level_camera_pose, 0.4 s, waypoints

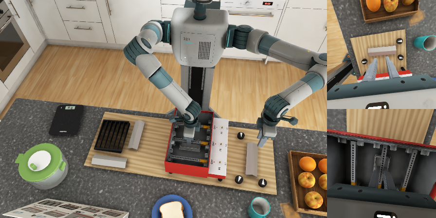R 71 1167 687, 0 100 1, 19 0 98, 15. L 392 1072 621, 0 100 0, -18 0 -98, 32. Base. Camera 2193, -4 79 61, 100 5 0
R518792422500600501519500598015 L598768405500600500482500402032 B500500500

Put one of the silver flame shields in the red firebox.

R517792422501600500519500598075
